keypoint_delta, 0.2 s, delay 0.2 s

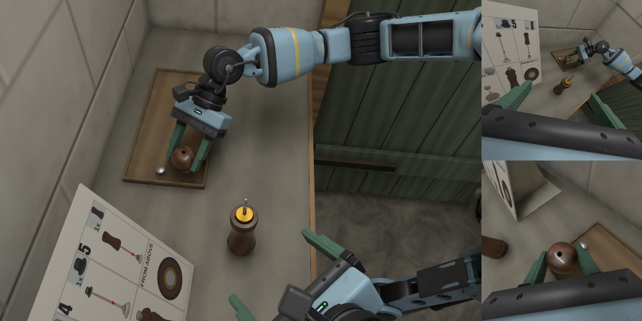R -85 697 516, -37 73 -58, -84 0 54, 52. L 67 486 193, -41 56 72, 74 -25 62, 110. Base. Camera 766, 4 80 59, 100 -5 0

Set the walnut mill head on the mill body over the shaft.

R540419468485499508504499502 L500500500
